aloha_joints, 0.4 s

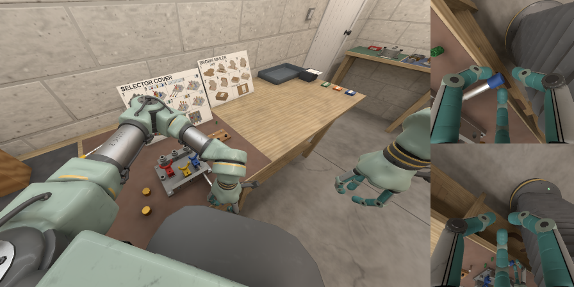R joints 107 64 -97 128 -116 112 55, 376 -300 992, 0 0 -100, -88 47 0, 23, tips 0 -20 147, 16 10 146, -16 9 146. L joints 85 18 -101 132 -133 101 -47, 310 40 856, -1 0 -100, -64 -77 0, 36, tips 0 26 146, 23 -13 147, -23 -13 147. Torso joints 343. Base. Head 15 46. Camera 103 19 1378, 67 18 -72, 26 -97 0
[1.483, 0.322, -1.765, 2.299, -2.324, 1.761, -0.816, 0.25, 0.000, 0.026, 0.146, 0.023, -0.013, 0.147, -0.023, -0.013, 0.147, 1.861, 1.123, -1.695, 2.227, -2.030, 1.955, 0.954, 0.16, 0.000, -0.020, 0.147, 0.016, 0.010, 0.146, -0.016, 0.009, 0.146, 0.343, 0.000, 0.000, 0.000, 0.263, 0.806]

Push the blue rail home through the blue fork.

[1.469, 0.316, -1.786, 2.295, -2.353, 1.755, -0.805, 0.24, 0.000, 0.023, 0.146, 0.021, -0.012, 0.146, -0.021, -0.012, 0.147, 1.861, 1.123, -1.695, 2.228, -2.030, 1.955, 0.954, 0.16, 0.000, -0.021, 0.147, 0.017, 0.009, 0.146, -0.016, 0.010, 0.146, 0.343, 0.000, 0.000, 0.000, 0.263, 0.806]
